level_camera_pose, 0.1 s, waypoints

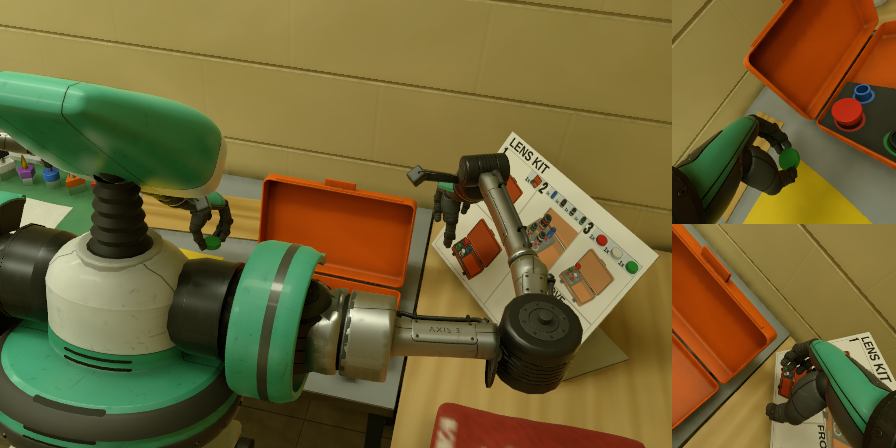R 241 763 1007, 0 100 0, -5 0 100, 60, tips 15 9 125, 21 84 125, 4 84 125, -12 85 122, -27 87 109. L -201 851 1054, 0 100 -1, -63 -1 -78, 27, tips 15 -26 124, 23 -68 125, 6 -68 125, -10 -42 56, -22 -42 51. Base. Camera 950, 3 60 80, 100 -5 0
R560691502500600500495500600060t500500500i500500500m500500500r500500500l500500500 L450713513500600499437499422027t500500500i500500500m500500500r500500500l500500500 B500500500

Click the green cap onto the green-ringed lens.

Ri500501500l500501500 L465713493500600499437499423012t503471490i498514496m499515494
